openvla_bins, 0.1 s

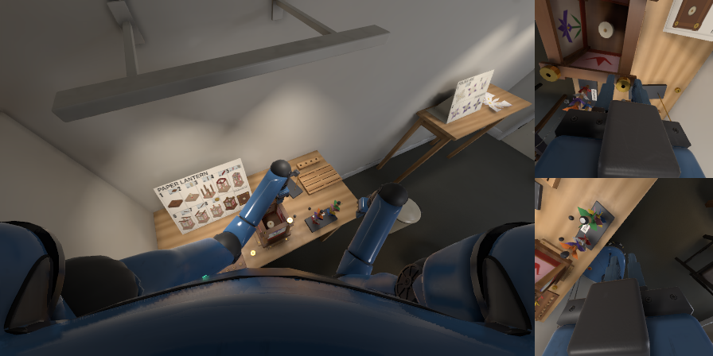R 393 152 742, 6 45 89, 98 17 -15, 18. L 49 91 834, 0 54 84, -40 -77 49, 33. Base. Camera 965, 0 -54 -84

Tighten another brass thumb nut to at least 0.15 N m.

128 128 128 128 128 128 48 128 128 128 128 128 128 1 128 128 128
